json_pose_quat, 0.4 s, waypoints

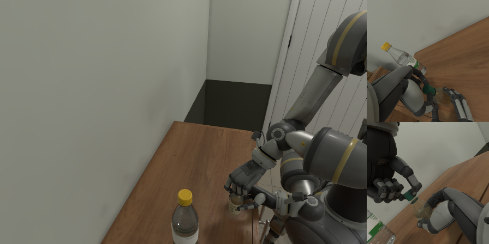R 584 -124 45, 97 -18 -18, -18 -98 4, 29, tips 13 17 104, 18 59 105, 4 59 105, -10 58 102, -22 52 91. L 587 -122 93, 0 0 -100, -99 12 0, 8, tips 14 -25 90, 16 -52 92, 6 -38 53, -8 -35 48, -18 -35 43. Camera 922 158 581, -42 -74 -52, -87 49 -1
{"right": {"position": [0.584, -0.124, 0.045], "rotation": [0.072, 0.766, -0.055, 0.636], "gripper": 0.029, "thumb": [0.013, 0.017, 0.104], "index": [0.018, 0.059, 0.105], "middle": [0.004, 0.059, 0.105], "ring": [-0.010, 0.058, 0.102], "little": [-0.022, 0.052, 0.091]}, "left": {"position": [0.587, -0.122, 0.093], "rotation": [0.000, 0.661, -0.750, 0.000], "gripper": 0.008, "thumb": [0.014, -0.025, 0.090], "index": [0.016, -0.052, 0.092], "middle": [0.006, -0.038, 0.053], "ring": [-0.008, -0.035, 0.048], "little": [-0.018, -0.035, 0.043]}}

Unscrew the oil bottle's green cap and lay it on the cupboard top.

{"right": {"position": [0.583, -0.125, 0.039], "rotation": [0.072, 0.769, -0.055, 0.633], "gripper": 0.015, "thumb": [0.016, 0.068, 0.073], "index": [0.017, 0.027, 0.090], "middle": [0.004, 0.042, 0.097], "ring": [-0.010, 0.051, 0.100], "little": [-0.022, 0.051, 0.091]}, "left": {"position": [0.586, -0.123, 0.093], "rotation": [-0.002, 0.889, -0.457, -0.003], "gripper": 0.000, "thumb": [0.015, -0.032, 0.087], "index": [0.017, -0.043, 0.087], "ring": [-0.009, -0.035, 0.047], "little": [-0.018, -0.034, 0.043]}}
